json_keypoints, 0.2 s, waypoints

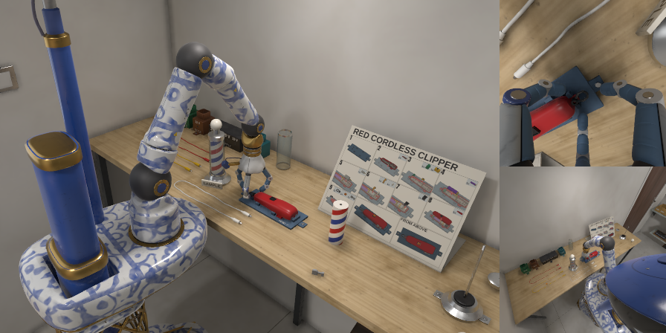R 435 20 28, -2 -1 -100, 83 55 -2, 58, tips 0 -36 139, 32 19 139, -32 19 140. Base. Camera -370 -923 872, 55 65 -52, 77 -64 1
{"arm": {"points": [437.3, 21.2, 148.1, 402.6, -1.2, 28.9, 467.4, 41.9, 27.4], "thumb": [0.0, -36.5, 138.5], "index": [32.0, 18.6, 139.3], "middle": [-32.3, 18.7, 139.5]}, "base": [0.0, 0.0, 0.000]}

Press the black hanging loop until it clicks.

{"arm": {"points": [435.2, 19.3, 152.7, 400.3, -4.0, 33.2, 467.7, 40.9, 32.2], "thumb": [0.0, -37.4, 139.5], "index": [33.9, 19.5, 140.4], "middle": [-33.9, 19.7, 140.6]}, "base": [0.1, -0.6, 0.000]}
